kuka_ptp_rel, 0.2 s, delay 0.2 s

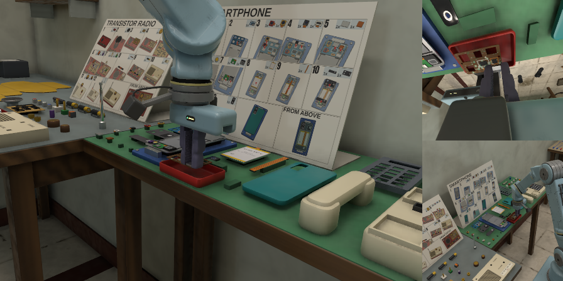R joints 32 27 7 112 -17 49 -35, 472 -205 38, 0 0 -100, -1 -100 0, 14. Torso joints 388. Camera 104 -597 222, 70 66 -28, 69 -72 4

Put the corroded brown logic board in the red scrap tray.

PTP_REL {A1 -0.04, A2 0.79, A3 -0.11, A4 0.18, A5 0.19, A6 -1.15, A7 0.39}
GRIP(4.2)
